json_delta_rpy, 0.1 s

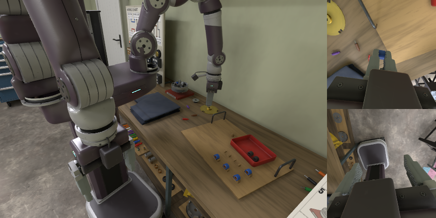R 376 -170 236, 0 0 -100, 0 -100 0, 94. L 260 437 153, 1 -1 -100, 54 -84 1, 14. Base. Camera 627 -252 555, -61 60 -51, 70 72 1

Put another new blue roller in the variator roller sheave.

{"left": {"position": {"x": -20.0, "y": 11.7, "z": -0.2}, "rotation": {"roll": 0.0, "pitch": 0.0, "yaw": 3.8}, "grip": 0.00}}
